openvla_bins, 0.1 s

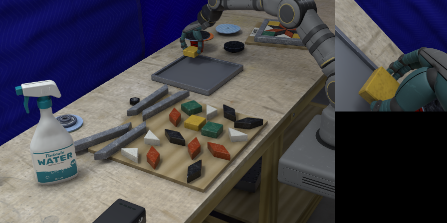R 86 -219 1896, 4 87 49, -81 -25 53, 41, tips 13 11 104, 20 65 105, 6 65 105. Base. Camera 802, -4 -87 -49

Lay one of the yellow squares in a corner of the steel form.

128 128 128 128 128 128 84 128 128 128 128 128 128 128 128 128 128 128 128
